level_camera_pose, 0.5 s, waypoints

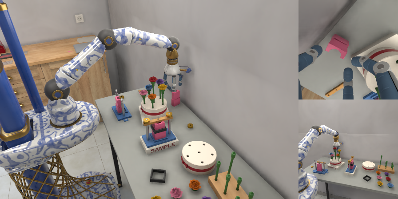R 99 606 1087, 0 100 0, -79 0 -61, 45, tips 0 -60 147, 13 8 146, -13 7 147. Base. Camera 735, -3 53 85, 100 5 0
R525651522500600500421500439045t500500500i500500500m500500500 B500500500

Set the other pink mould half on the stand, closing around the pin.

R525655522501600500421500438045t500496500i499499500
